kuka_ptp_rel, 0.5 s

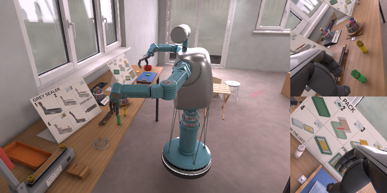R joints 93 75 -75 121 -114 70 -135, 511 -322 163, 0 0 -100, 100 8 0, 40, tips 15 19 124, 21 74 125, 5 74 125. L joints 71 86 -61 80 120 -67 -59, 471 511 116, 0 0 -100, -69 72 0, 36, tips 15 -22 124, 21 -72 125, 4 -72 125. Torso joints 234. Base. Camera 8 1497 741, 23 -87 -43, -97 -26 -1

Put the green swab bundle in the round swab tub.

R: GRIP(39.9)
L: PTP_REL {A1 -3.57, A2 1.96, A3 -2.05, A4 7.83, A5 0.00, A6 7.75, A7 2.82}
L: GRIP(31.0)
L: SET_thumb({thumb_x -0.1, thumb_y -3.3, thumb_z 0.0})
L: SET_index({index_x 0.0, index_y 4.1, index_z 0.0})
L: SET_middle({middle_x 0.0, middle_y 1.6, middle_z 0.1})
